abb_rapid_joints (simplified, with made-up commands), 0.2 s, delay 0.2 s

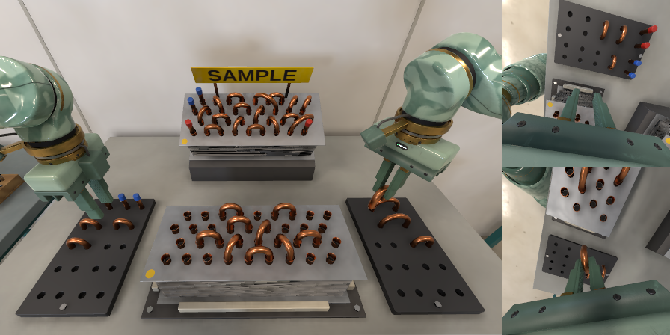R joints 108 53 -88 109 -123 119 -107, 470 -250 219, 0 -1 -100, 84 55 -1, 12. L joints 121 59 -107 116 134 -105 -2, 445 277 203, 1 -1 -100, 100 0 1, 27. Torso joints 281. Base. Head 0 41. Camera 174 0 525, 76 0 -65, 0 -100 0
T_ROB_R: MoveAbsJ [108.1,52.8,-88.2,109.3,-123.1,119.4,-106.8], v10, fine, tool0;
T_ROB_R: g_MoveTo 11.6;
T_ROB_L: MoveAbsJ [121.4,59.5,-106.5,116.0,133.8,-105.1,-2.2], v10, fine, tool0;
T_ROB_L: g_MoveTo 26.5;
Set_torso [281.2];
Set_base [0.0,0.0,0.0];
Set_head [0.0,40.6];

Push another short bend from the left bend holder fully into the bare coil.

T_ROB_R: MoveAbsJ [110.0,43.5,-88.0,108.5,-120.5,119.1,-114.5], v200, fine, tool0;
T_ROB_R: g_MoveTo 0.4;
T_ROB_L: MoveAbsJ [118.7,67.9,-107.8,109.8,129.7,-105.7,-15.8], v200, fine, tool0;
